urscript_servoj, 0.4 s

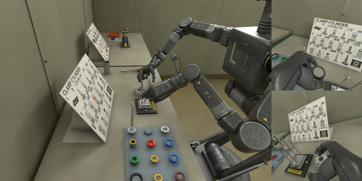R joints 98 61 -129 100 -135 -12 -74, 512 -186 83, 0 85 -53, 100 0 0, 60, tips 15 9 124, 24 84 125, 6 84 125, -10 40 66, -22 39 59. L joints 52 34 -49 116 22 -81 104, 549 90 159, 36 -56 -75, -84 -54 0, 28, tips 15 -17 125, 15 -76 125, 6 -44 73, -10 -41 65, -21 -40 58. Torso joints 273. Base. Camera 678 780 614, -8 -85 -53, -100 8 2
servoj([1.7092, 1.0566, -2.2466, 1.7384, -2.3574, -0.2125, -1.2910]) # right
rq_move(97) # right
set_thumb([0.015, 0.009, 0.124]) # right
set_index([0.024, 0.084, 0.125]) # right
set_middle([0.006, 0.084, 0.125]) # right
set_ring([-0.010, 0.040, 0.066]) # right
set_little([-0.022, 0.039, 0.059]) # right
servoj([0.9084, 0.5880, -0.8504, 2.0272, 0.3885, -1.4219, 1.8195]) # left
rq_move(180) # left
set_thumb([0.015, -0.017, 0.125]) # left
set_index([0.015, -0.076, 0.125]) # left
set_middle([0.006, -0.044, 0.073]) # left
set_ring([-0.010, -0.041, 0.065]) # left
set_little([-0.021, -0.040, 0.058]) # left
set_torso([0.273])
set_base([0.000, 0.000, 0.0000])

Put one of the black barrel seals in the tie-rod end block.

servoj([1.7084, 1.0578, -2.2458, 1.7395, -2.3574, -0.2117, -1.2919]) # right
set_index([0.024, 0.083, 0.125]) # right
set_middle([0.006, 0.083, 0.125]) # right
set_ring([-0.010, 0.041, 0.065]) # right
set_little([-0.021, 0.039, 0.059]) # right
servoj([1.0292, 0.4529, -0.8887, 1.9210, 0.5578, -1.3339, 1.6285]) # left
rq_move(185) # left
set_thumb([0.015, -0.019, 0.125]) # left
set_index([0.015, -0.075, 0.125]) # left
set_middle([0.006, -0.044, 0.074]) # left
set_little([-0.021, -0.039, 0.059]) # left
set_base([0.000, 0.000, -0.0001])
